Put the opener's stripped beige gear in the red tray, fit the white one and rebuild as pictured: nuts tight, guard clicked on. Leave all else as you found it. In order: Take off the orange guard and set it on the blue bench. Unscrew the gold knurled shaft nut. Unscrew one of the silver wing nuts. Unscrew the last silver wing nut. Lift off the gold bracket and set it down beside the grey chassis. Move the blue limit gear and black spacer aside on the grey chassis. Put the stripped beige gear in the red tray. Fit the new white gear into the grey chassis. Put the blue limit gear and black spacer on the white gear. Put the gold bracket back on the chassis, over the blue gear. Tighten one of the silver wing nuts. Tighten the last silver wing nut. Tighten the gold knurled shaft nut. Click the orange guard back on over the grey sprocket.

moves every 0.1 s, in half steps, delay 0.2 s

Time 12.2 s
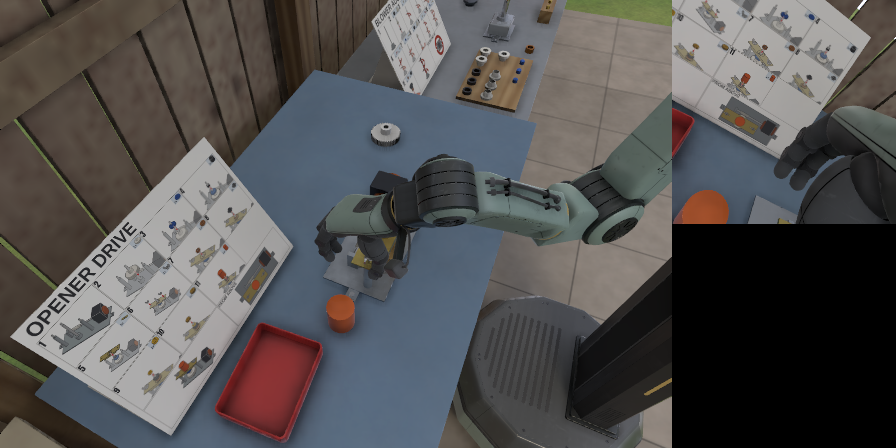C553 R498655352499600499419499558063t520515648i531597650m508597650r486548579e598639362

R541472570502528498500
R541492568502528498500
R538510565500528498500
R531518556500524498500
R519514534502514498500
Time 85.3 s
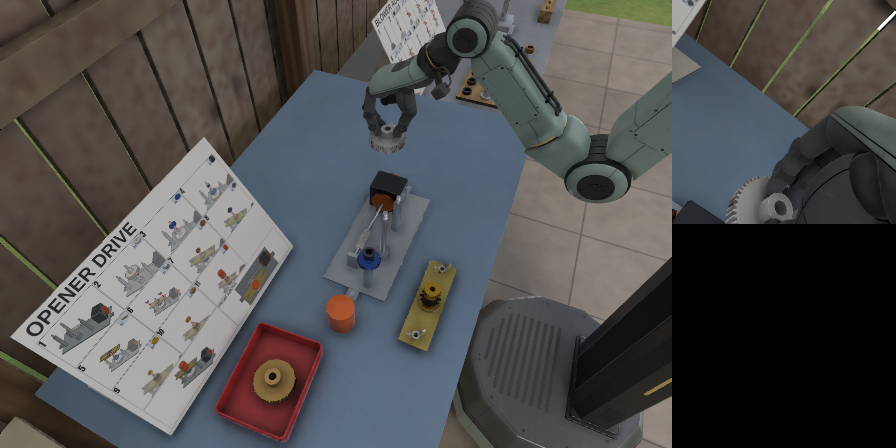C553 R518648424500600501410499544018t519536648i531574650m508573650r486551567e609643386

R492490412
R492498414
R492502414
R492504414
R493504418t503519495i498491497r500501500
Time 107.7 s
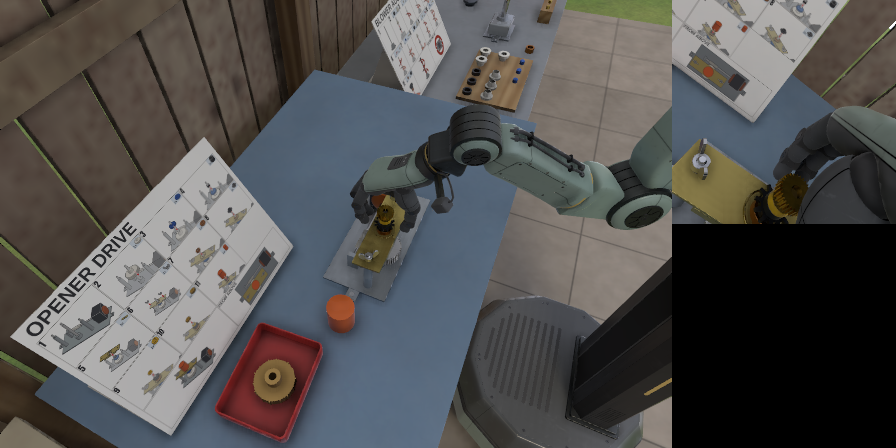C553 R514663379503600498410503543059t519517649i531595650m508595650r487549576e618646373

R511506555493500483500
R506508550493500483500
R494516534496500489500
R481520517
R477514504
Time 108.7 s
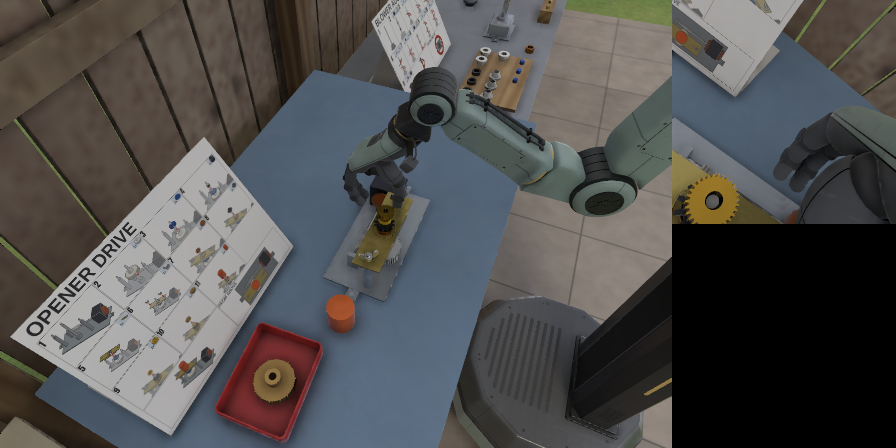C553 R511666394519598491412521542058t519517649i531595650m508595650r487549579e605643378

R490500521
R498500526t499503500
R504500527t498504500
R512500526t496503500
R519500521500500500500t495503499
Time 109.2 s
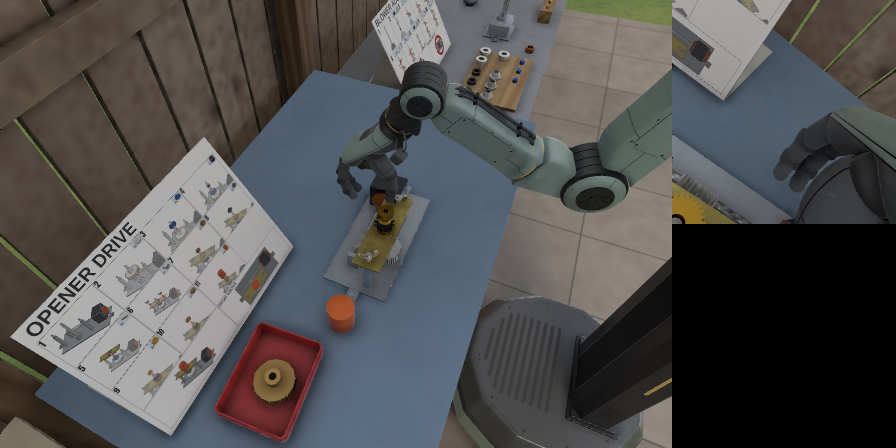C553 R508666399518598491412521543059t523516649i531595650m508595650r487549579e602641380

R524500514t494501499
R528500505
R529502497t496496500
R524502490
R521502483t499494500
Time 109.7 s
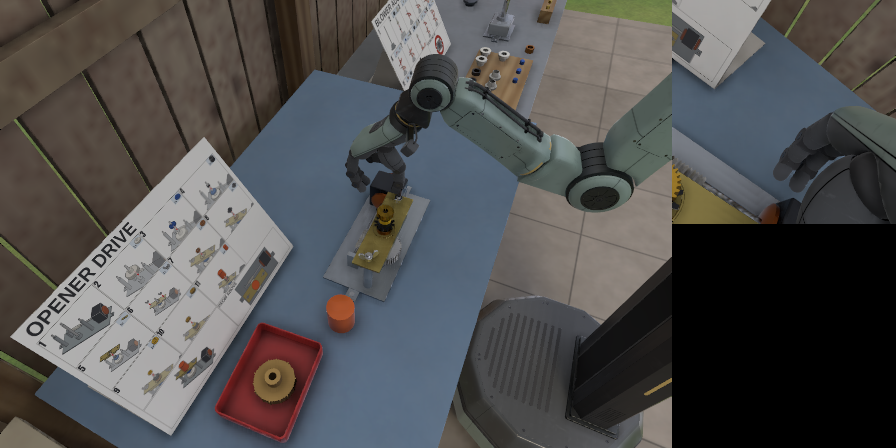C553 R514666403518598491412520543053t518523648i531595650m508595650r487549579e606642381

R512500476t500494501
R505500472t502494501
R496500473t503495501
R490500476t504497500
R483500481t504498500
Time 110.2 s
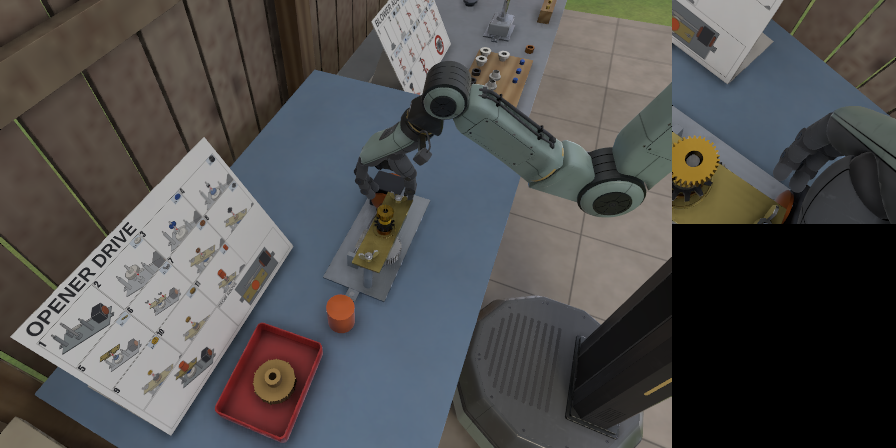C553 R517667398518598491412521542059t515517649i531595650m508595650r487549579e610644379

R478500486t505500500
R475500494t505502500
R473498502t505503500
R474498510t504505500
R479500517t502506500
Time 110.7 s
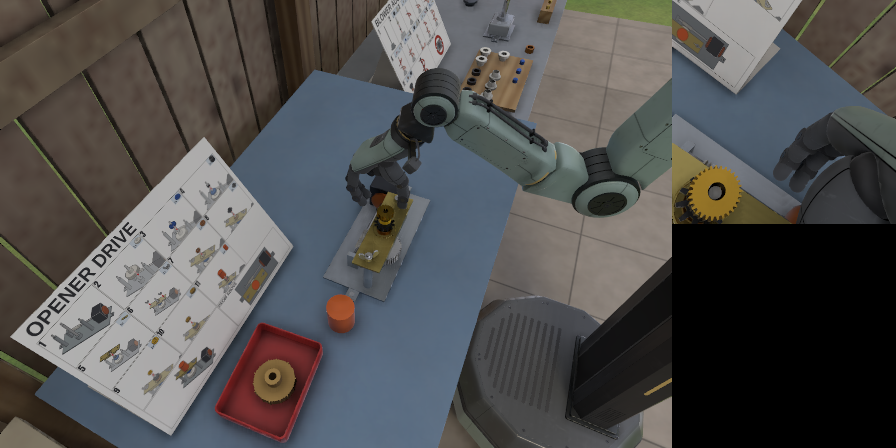C553 R512667394519598491412521542063t519512649i531595650m508595650r487549579e607643378

R486500522t501507500
R495500528t499507500
R504500527t498506500
R508500524t496505500
R517500521
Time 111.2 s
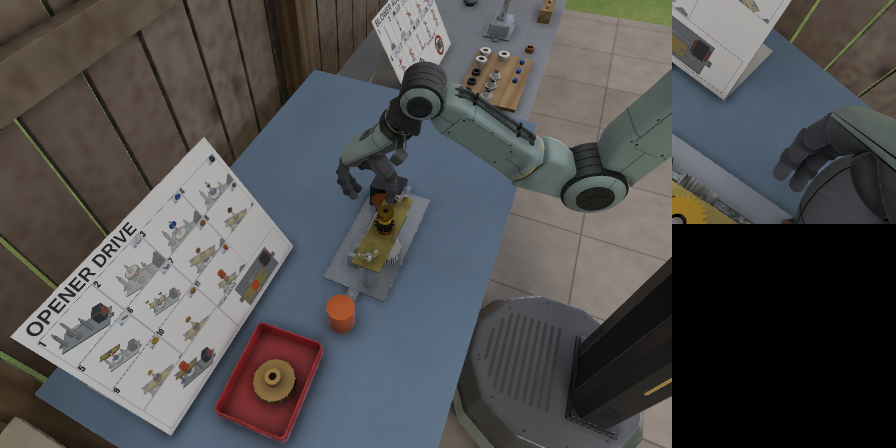C553 R508667399519598491412521543058t524517649i531595650m508595650r487549579e602641380

R524502516t495501499
R527502507t495499499
R526500500t495497500
R524500492t496495500
R523502486t497494500
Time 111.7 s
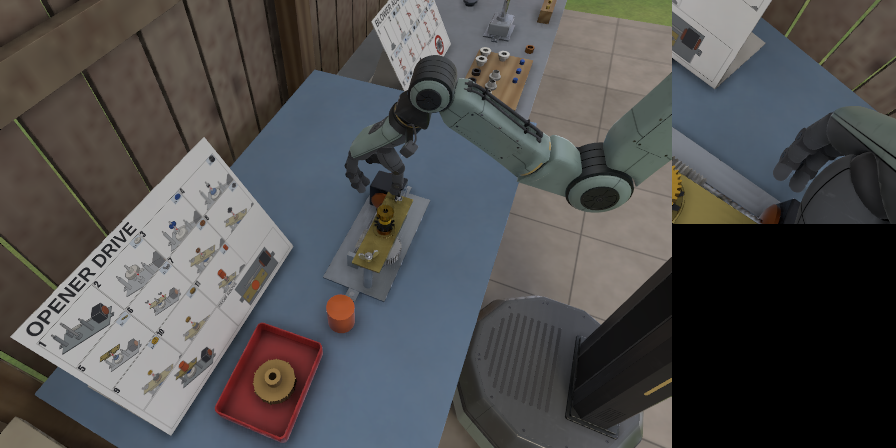C553 R513667403518598491412520543052t520524648i531595650m508595650r487549579e606642381

Rt499493500
R505500495t500494501
R500500498t502495501
Rt503496501
R500500498
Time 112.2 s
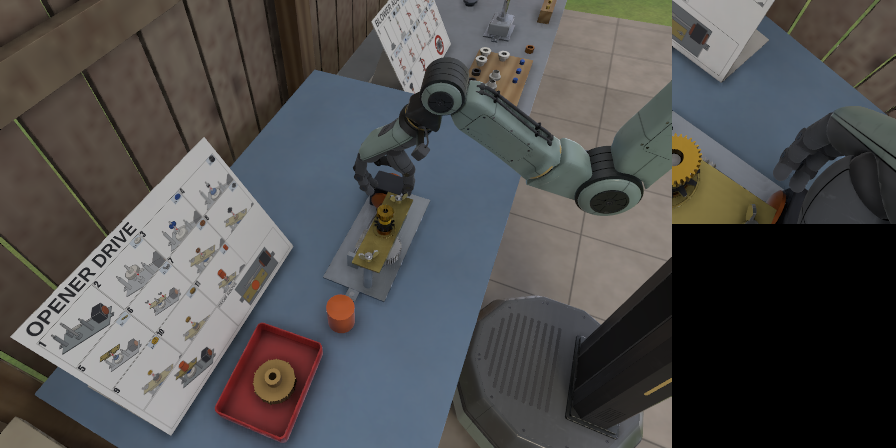C553 R517667401518598491412521543058t516518648i531595650m508595650r487549579e609644380

R502500488t504498500
R504500478
R500500474t504499500
R492500474
R483500479t504499500
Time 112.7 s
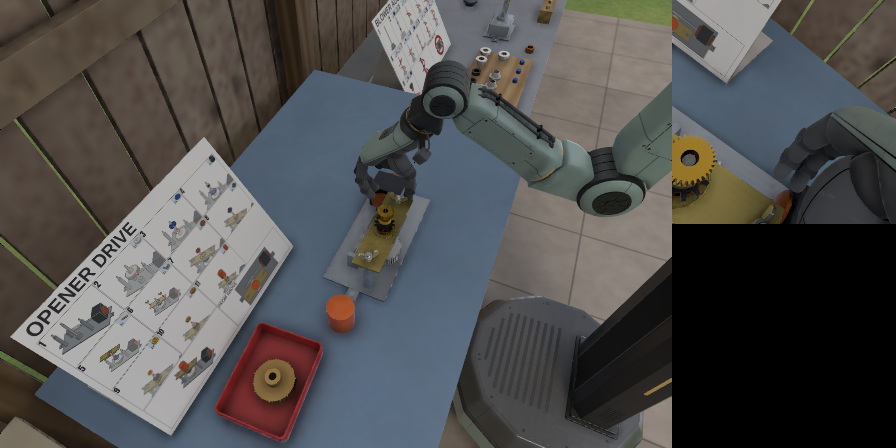C553 R517667398519598491412521542059t518516649i531595650m508595650r487549579e610644379

R478500484t504500500
R475500492
R474500500t503503500
R474498508t503504500
R479500515t502505500
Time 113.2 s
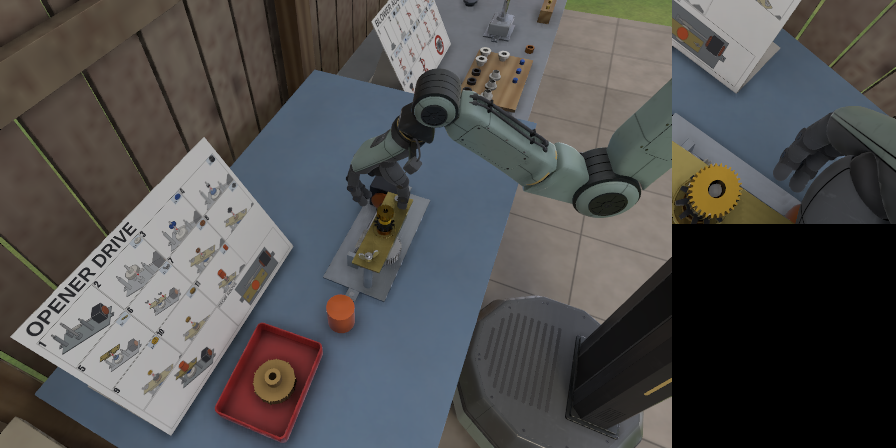C553 R512667394519598491412521542062t520513649i531595650m508595650r487549579e607643378

R485500520t500506500
R492500525t499507500
R499500528t498507500
R508500526
R514500523t496504499
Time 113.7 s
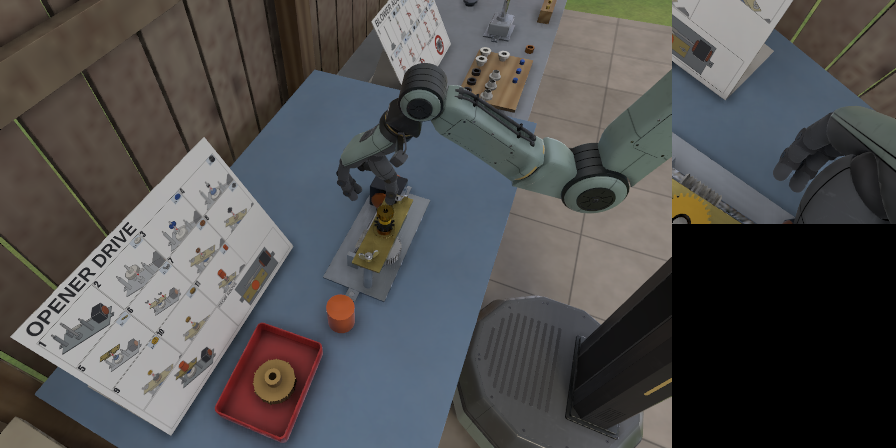C553 R508667399519598491412521543059t523517649i531595650m508595650r487549579e602642380

R521502518t495501499
R525502508t494499499
R528500501t495497500
R525500494t496495500
R523502486t497494501
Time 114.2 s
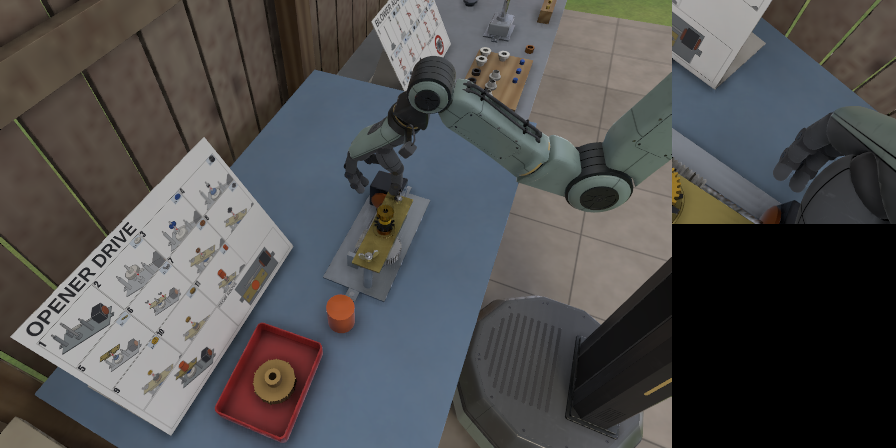C553 R513667403518598491412520543052t520524648i531595650m508595650r487549579e605642381

R518502479t499493501
R510500475t501493501
R500500474t502494500
R492500474t503495500
R485500479t504497500
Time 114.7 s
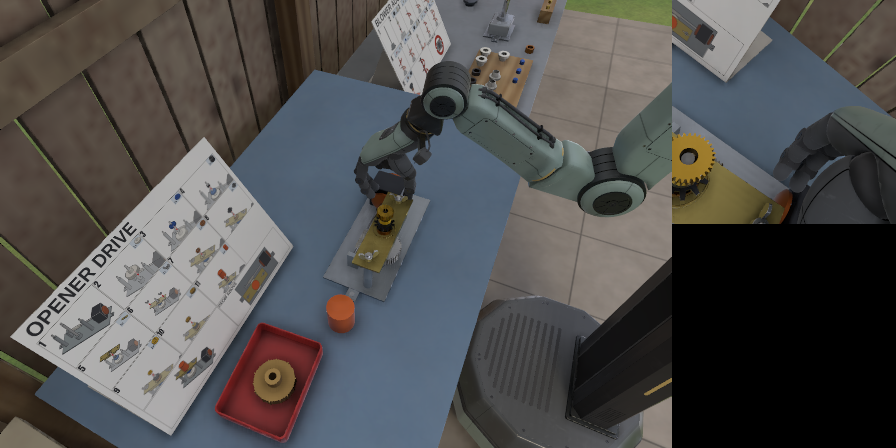C553 R517667398518598491412521543058t515518649i531595650m508595650r487549579e610644379

R481500483t505499500
R477500490t505501500
R474500498t505503500
R473498506
R478500512t504506500
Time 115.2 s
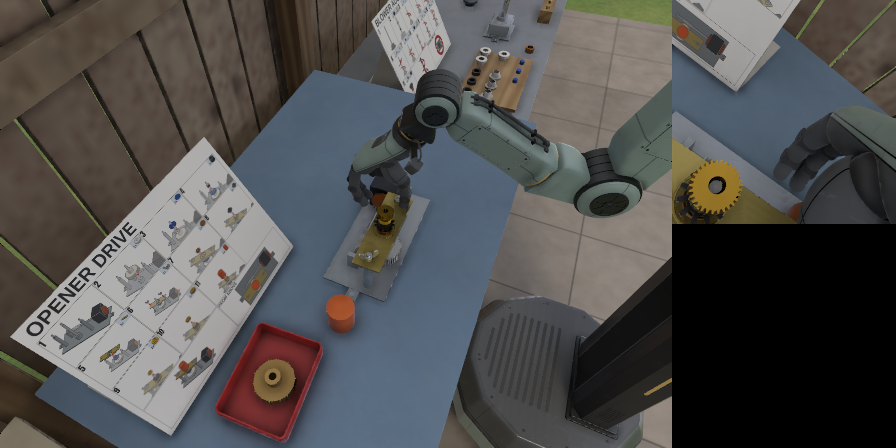C553 R513667394519598491412521542063t518512648i531595650m508595650r487549579e608643378

R483500519
R488500524t501508500
R498500526t499507500
R506500525t497506500
R514500523t496504500
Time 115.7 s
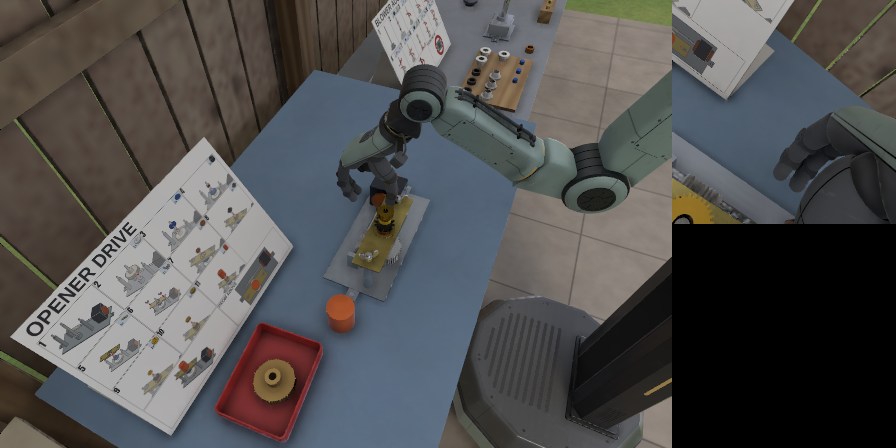C553 R508667398519598491412521543059t524516649i531595650m508595650r487549579e603642380

R519500519t495503500
R524502512t494500500
R528502505t494498500
R527500496t495496500
R524500488t497495500
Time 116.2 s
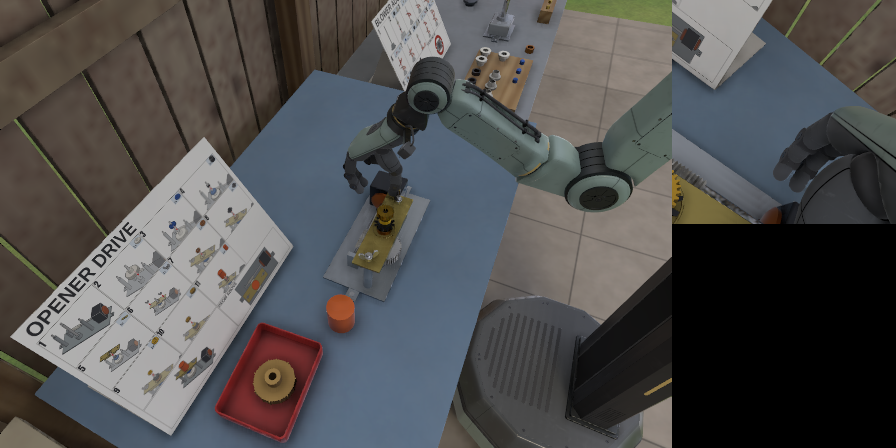C553 R512667403518598491412520543053t521523649i531595650m508595650r487549579e605642381

R517502481t498494500
R512500478t500493500
R507500485
Rt503495500
R500500498t504496500
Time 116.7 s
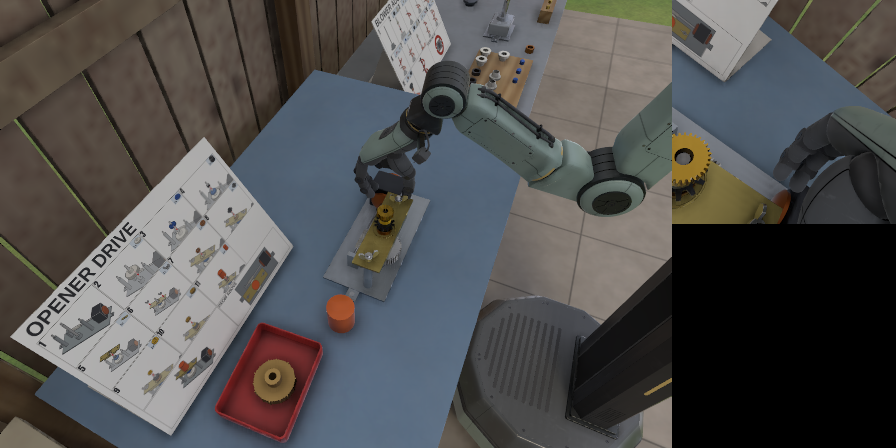C553 R517667399518598491412521543057t515519648i531595650m508595650r487549579e610644379

Rt504497501
Rt504498501
Rt504499501
R499500496
R498500488
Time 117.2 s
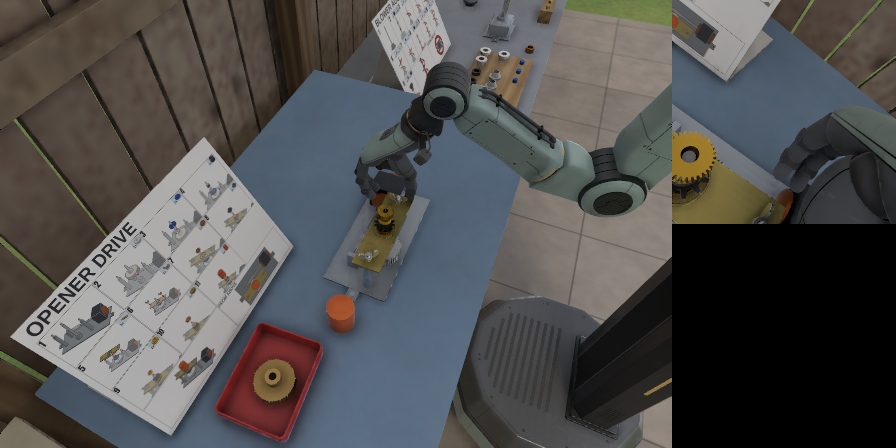C553 R518667399518598491412521542060t518515649i531595650m508595650r487549579e611644379

R495500481t503500500
R491500480t503501499
R485500483
R482500487t504501500
R479500492t504502500
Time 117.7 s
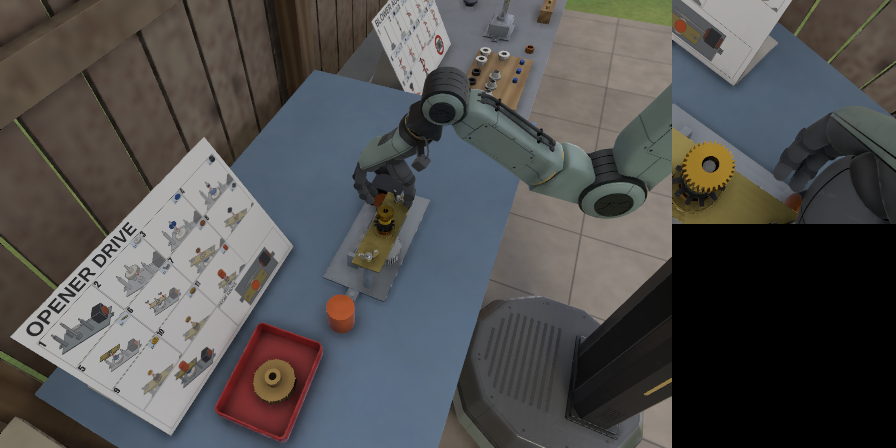C553 R516667395519598491412521542060t519516649i531595650m508595650r487549579e610644378

R478500498t503503500
R479500503t502504500
R482500509t501505500
R484500512
R488500514t500506500
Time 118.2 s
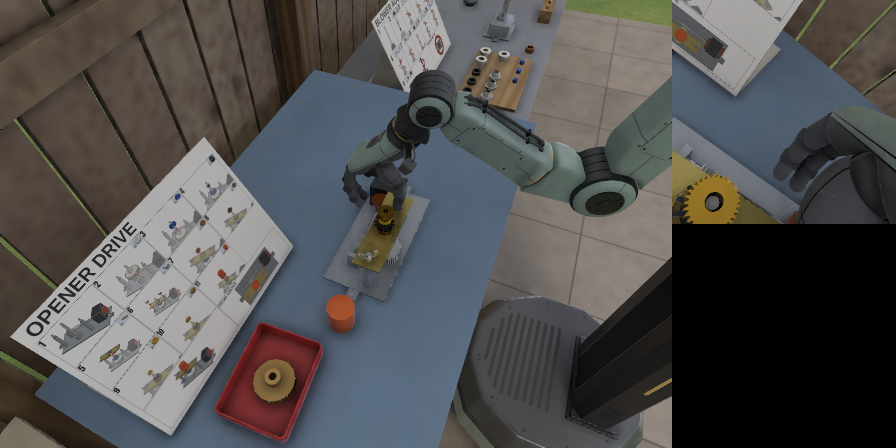C553 R511668394519598491412521542061t522514649i531595650m508595650r487549579e606643378

R491500515t499506500
R495500515t498506500
R497500516t497505500
R500500514
R500500512t495504499
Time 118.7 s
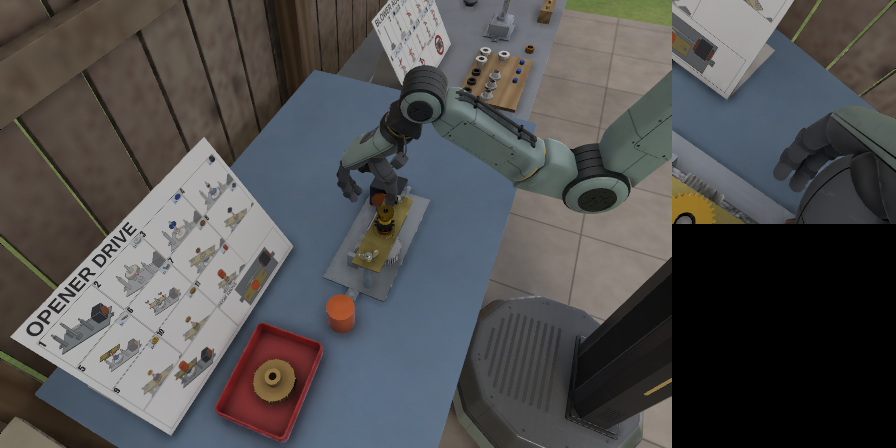C553 R508668398518598491412521543058t523518649i531595650m508595650r487549579e603642380

R501500508
Rt493503499
hold
Rt492502499
hold
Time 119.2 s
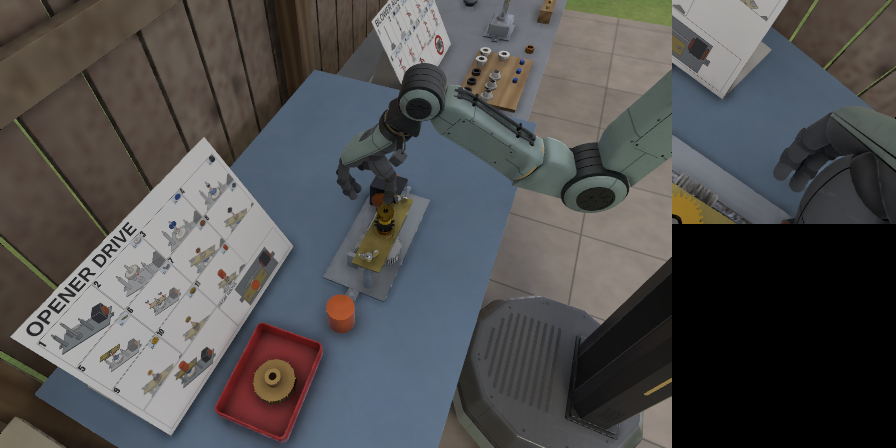C553 R508668399518598491412520543057t523519649i531595650m508595650r487549579e603642380

R502498498t492502499
R500496490t491502499
R492490485t492501500
R481478483t495500500
R464478472t500499500
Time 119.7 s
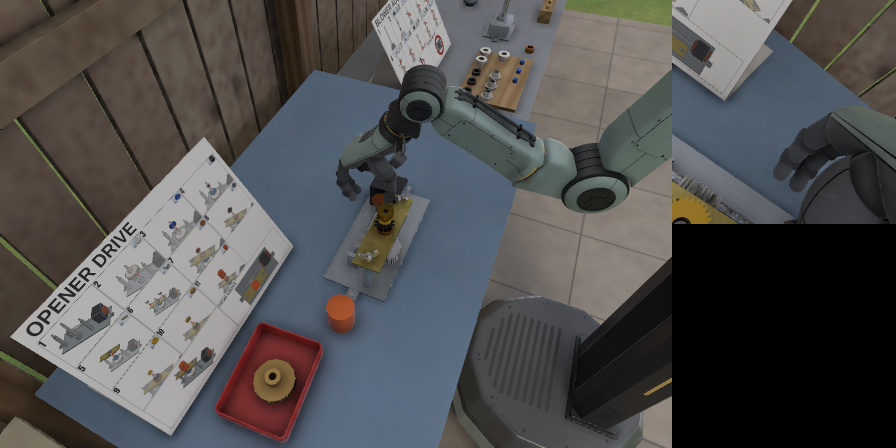C553 R508667397518598491412520543055t517520648i531595650m508595650r487549579e603642380

R449488453t505498500
R449494443t505498501
R457496442t504498501
R471498442
R481498444
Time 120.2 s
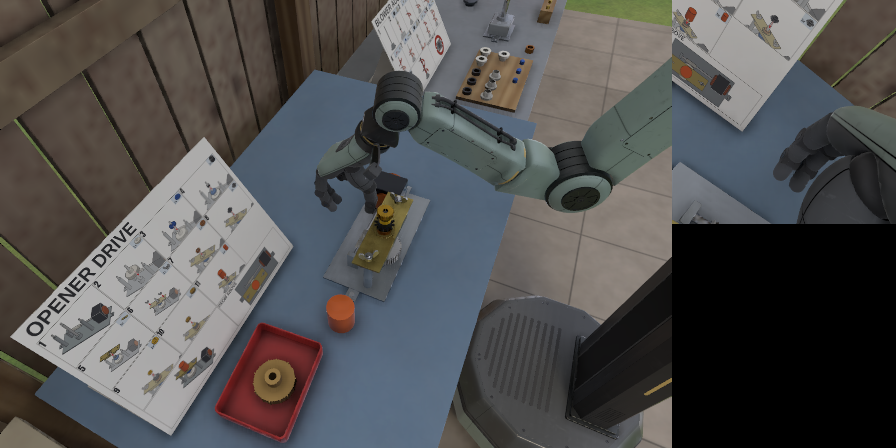C553 R496663386519598491412521543058t518518649i531595650m508595650r487549579e593638377

R485500443
R487500443
R499508455
R515520472
R524520488
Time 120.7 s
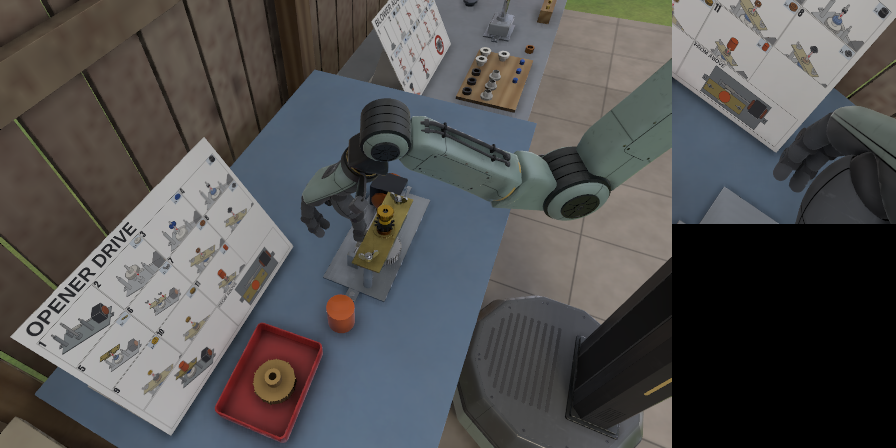C553 R491663370519598491412521543058t519517649i531595650m508595650r487549579e588636372

R525508498
R522500500
R519500495
R518502491
R517500485
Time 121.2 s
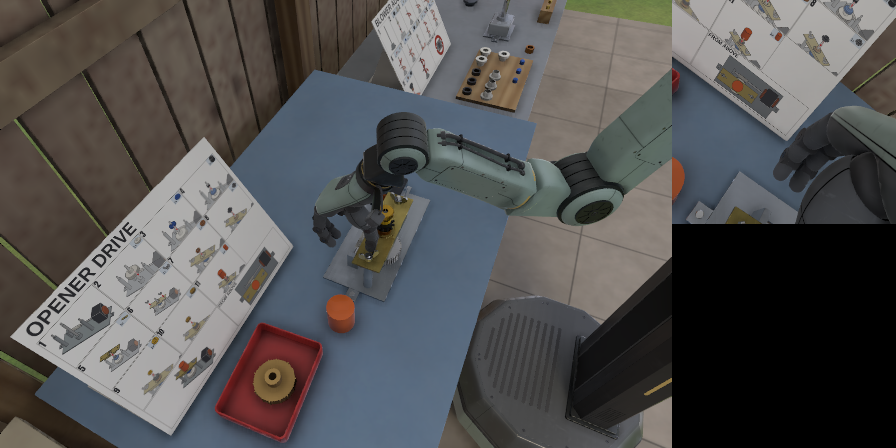C553 R497666368518598491412520543058t519517649i531595650m508595650r487549579e593638371

R512500480
R506500475
R498500473t502498500
R490500474t502497500
R483500479t503498500
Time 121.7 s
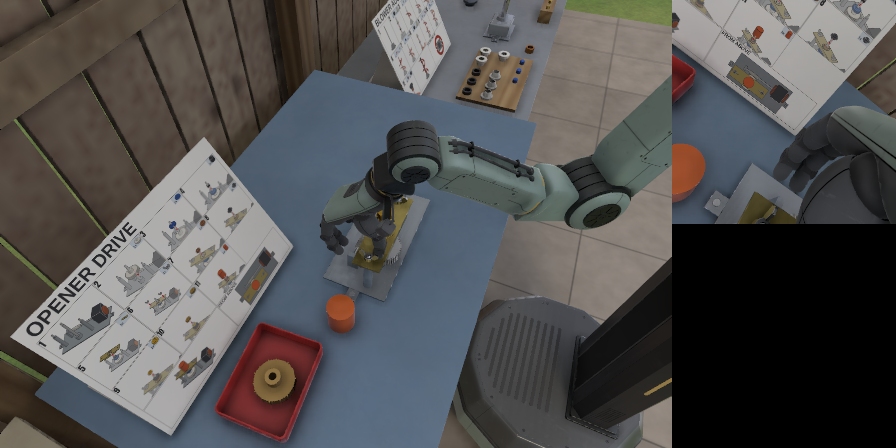C553 R500666363518598491412521542057t517519649i531595650m508595650r487549579e596639369

R478500486t504499500
R475498494
R474500500t504502500
R474500508t503504500
R479500517
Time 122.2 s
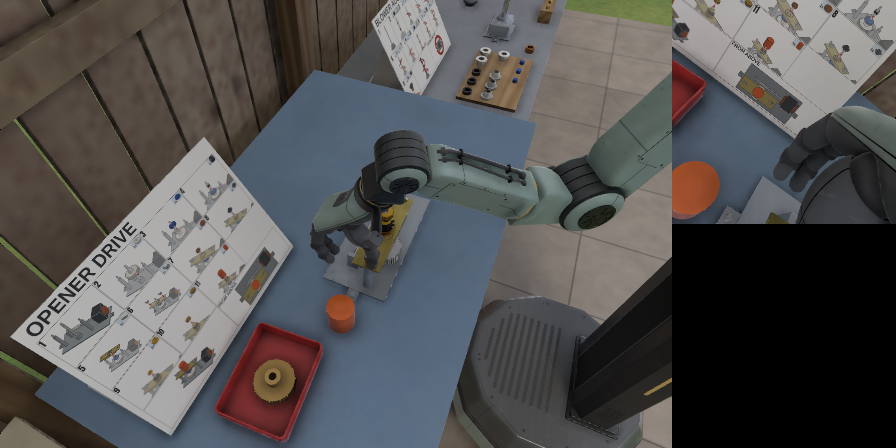C553 R495666359519598491412521542062t519514649i531595650m508595650r487549579e592638367

R484500524t501506499
R491500527
R502500527t498506499
R510500526t497504500
R517500521t496503500
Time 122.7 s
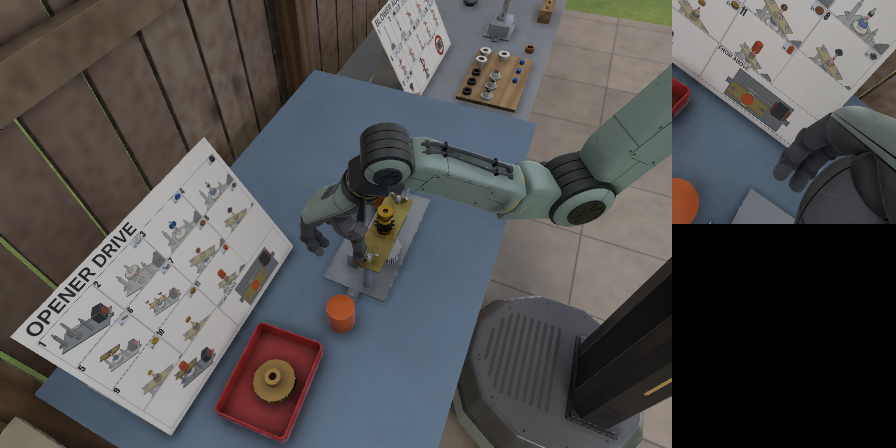C553 R491667364519598491412521543058t524517648i531595650m508595650r487549579e588636369

R524500514t495501500
R527502509t494499500
R526502500t494497501
R524500492t496496501
R523500484t498495501
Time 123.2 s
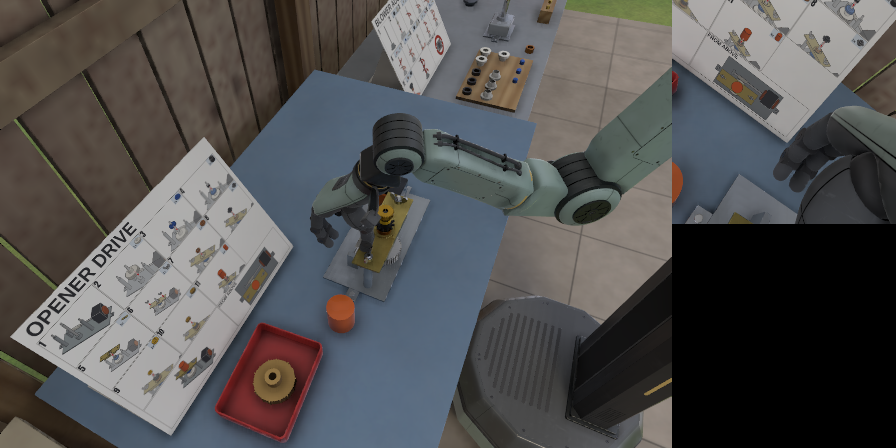C553 R496667368518598491412521543053t520523648i531595650m508595650r487549579e593638371

R516500478t499494500
R508502475t501494500
R500502474t502495500
R492500474t504496500
R483498479
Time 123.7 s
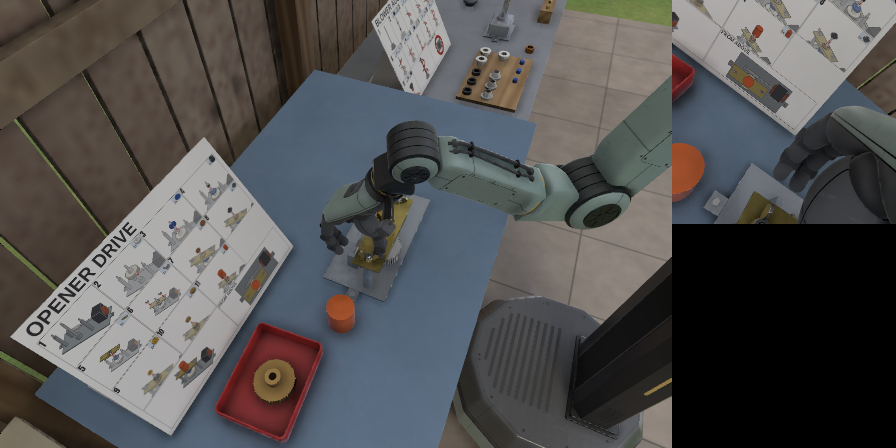C553 R500667363518598491412521542058t515518649i531595650m508595650r487549579e596639369

R478500484t505499500
R475500490t505501500
R474500498t505503500
R479498503
Rt503505500
